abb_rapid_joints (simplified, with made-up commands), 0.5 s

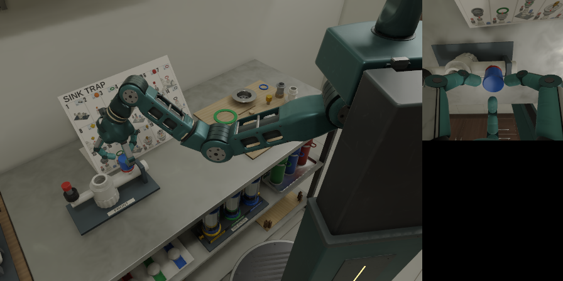R joints -74 53 79 12 -93 168, 219 565 145, -2 1 -100, 1 -100 -1, 45, tips 0 -31 136, 27 16 136, -27 15 136. Torso joints 566. Base. Camera -426 358 783, 73 -7 -68, -11 -99 -2
MoveAbsJ [-73.5,53.3,79.0,12.0,-92.9,168.4], v10, fine, tool0;
g_MoveTo 45.1;
Set_thumb [0.0,-30.8,136.1];
Set_index [26.8,15.5,136.4];
Set_middle [-26.7,15.4,136.5];
Set_torso [566.1];
Set_base [0.0,0.0,0.0];

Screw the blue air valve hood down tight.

MoveAbsJ [-69.5,60.6,61.8,38.6,-103.3,125.3], v300, fine, tool0;
g_MoveTo 28.3;
Set_thumb [0.0,-23.1,134.1];
Set_index [17.9,10.8,133.3];
Set_middle [-17.4,10.5,133.5];
